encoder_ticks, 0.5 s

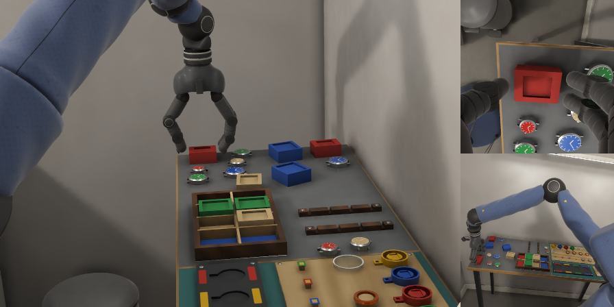R joints 128 -11 -131 80 -46 45 -139, 785 238 42, -1 0 -100, 82 -57 -1, 69, tips 0 -46 177, 15 45 178, -15 45 178. Torso joints 415. Base. Camera -157 -1076 550, 58 75 -32, 78 -62 -5
3508,1921,561,2962,1524,2556,462,69,0,-46,177,15,45,178,-15,45,178,415,0,0,2048

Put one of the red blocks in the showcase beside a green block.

3494,1927,575,2961,1501,2540,450,42,0,-40,177,15,35,178,-15,35,178,415,0,0,2048
